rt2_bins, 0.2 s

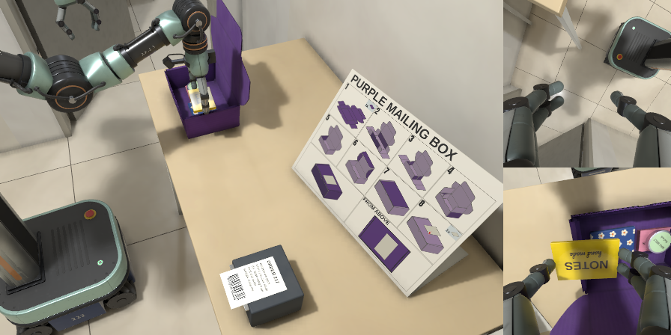R 604 -161 927, 0 1 -100, 14 99 1, 86, tips 0 -53 145, 12 50 147, -12 50 147. L 360 307 929, 6 -13 -99, -94 -34 -1, 65, tips 0 42 145, 12 -40 147, -12 -41 146. Base. Camera 391 -999 1623, 26 60 -76, 92 -40 -1

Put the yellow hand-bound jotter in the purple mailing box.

0 128 128 128 129 127 128 111 128 128 128 128 128 128 128 128 128 127 128 128 128 128 128 123 128 128 128 128 128 128 128 128 128 105 141 142
